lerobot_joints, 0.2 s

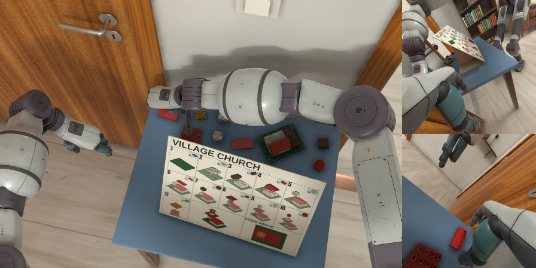R joints 132 15 -121 78 79 -29 14, 902 84 61, 22 -16 -96, 55 83 -1, 49, tips 22 10 153, 22 105 154, 9 55 93. L joints 124 45 -104 63 133 -84 -103, 810 340 94, 0 0 -100, 40 92 0, 50, tips 21 -10 153, 21 -106 155, 8 -54 93. Torso joints 333. Base. Camera 227 138 1449, 37 -8 -93, -28 -96 -2
{"right_j1.pos": 131.8, "right_j2.pos": 15.2, "right_j3.pos": -120.8, "right_j4.pos": 77.7, "right_j5.pos": 78.6, "right_j6.pos": -29.4, "right_j7.pos": 14.4, "right_grip.pos": 41, "right_thumb_x.pos": 21.7, "right_thumb_y.pos": 10.2, "right_thumb_z.pos": 152.8, "right_index_x.pos": 21.5, "right_index_y.pos": 105.0, "right_index_z.pos": 154.4, "right_middle_x.pos": 8.7, "right_middle_y.pos": 54.7, "right_middle_z.pos": 93.1, "left_j1.pos": 123.6, "left_j2.pos": 45.4, "left_j3.pos": -103.9, "left_j4.pos": 62.8, "left_j5.pos": 133.3, "left_j6.pos": -84.0, "left_j7.pos": -103.1, "left_grip.pos": 42, "left_thumb_x.pos": 21.2, "left_thumb_y.pos": -9.6, "left_thumb_z.pos": 153.0, "left_index_x.pos": 21.3, "left_index_y.pos": -106.0, "left_index_z.pos": 154.5, "left_middle_x.pos": 8.5, "left_middle_y.pos": -54.4, "left_middle_z.pos": 92.9, "t1.pos": 332.7, "forward.pos": 0.0, "left.pos": 0.0, "turn_left.pos": 0.0}

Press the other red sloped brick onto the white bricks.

{"right_j1.pos": 131.3, "right_j2.pos": 14.6, "right_j3.pos": -120.7, "right_j4.pos": 77.0, "right_j5.pos": 77.2, "right_j6.pos": -29.3, "right_j7.pos": 16.1, "right_grip.pos": 41, "right_thumb_x.pos": 21.7, "right_thumb_y.pos": 10.2, "right_thumb_z.pos": 152.8, "right_index_x.pos": 21.7, "right_index_y.pos": 105.4, "right_index_z.pos": 154.4, "right_middle_x.pos": 8.7, "right_middle_y.pos": 54.7, "right_middle_z.pos": 92.8, "left_j1.pos": 123.6, "left_j2.pos": 45.3, "left_j3.pos": -103.9, "left_j4.pos": 62.8, "left_j5.pos": 133.4, "left_j6.pos": -84.0, "left_j7.pos": -103.1, "left_grip.pos": 42, "left_thumb_x.pos": 21.0, "left_thumb_y.pos": -9.3, "left_thumb_z.pos": 153.1, "left_index_x.pos": 21.8, "left_index_y.pos": -106.3, "left_index_z.pos": 154.5, "left_middle_x.pos": 8.5, "left_middle_y.pos": -54.2, "left_middle_z.pos": 92.1, "t1.pos": 332.7, "forward.pos": -0.1, "left.pos": 0.1, "turn_left.pos": 0.0}
